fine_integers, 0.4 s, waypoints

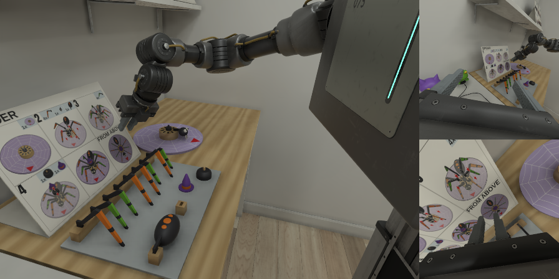R 623 -348 159, 55 -21 -81, -62 -76 -22, 20. L 545 293 306, 51 -84 -15, -86 -51 -4, 110. Base. Camera 316 361 485, 5 -90 -44, -100 -8 5
62284,-34798,15850,-27733,10949,-9697,2021,54502,29286,30573,17253,-10162,15214,11000,0,0,0

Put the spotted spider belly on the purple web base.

58584,-18286,13560,-25362,17040,-5137,2021,54500,29312,30577,17252,-10161,15211,11000,-9,-1,-6
